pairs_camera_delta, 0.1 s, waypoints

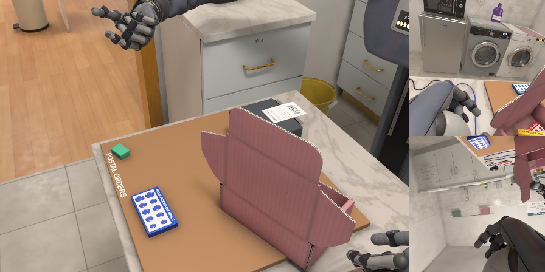R -184 -208 721, -56 0 -83, 49 81 -33, 27, tips 15 18 125, 15 76 125, 7 44 74, -10 40 66, -22 39 60. L 208 142 492, -37 12 92, 85 -35 39, 16, tips 15 -25 124, 15 -68 126, 7 -44 74, -10 -40 66, -21 -39 59. Base. Camera 574, -2 -78 -63

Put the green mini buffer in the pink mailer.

R: position x=-73 y=+35 z=+41 rotation rx=-12.1 ry=+33.9 rz=-21.9 grip=-1 thumb thumb_x=+0 thumb_y=+1 thumb_z=+0 index index_x=+0 index_y=+0 index_z=+0 middle middle_x=+0 middle_y=+0 middle_z=+0 ring ring_x=+0 ring_y=+0 ring_z=+0 little little_x=+1 little_y=+0 little_z=+0 | L: position x=+1 y=+0 z=+0 grip=-1 thumb thumb_x=+0 thumb_y=+0 thumb_z=+0 index index_x=+0 index_y=+1 index_z=+0 middle middle_x=+0 middle_y=+0 middle_z=+0 ring ring_x=+0 ring_y=+0 ring_z=+0 little little_x=+0 little_y=+0 little_z=+0 | base forward=+0 left=+0 turn_left=+0.0
